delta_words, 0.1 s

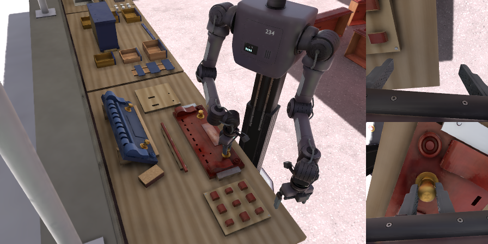R 229 1082 961, 0 100 0, -62 0 -79, 27. L 446 1040 640, 0 100 0, 98 0 20, 110. Base. Camera 1137, 1 68 73, 100 -1 0

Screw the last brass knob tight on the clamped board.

R down 1 near 1 cw 12 close 27 L right 0 B500500500
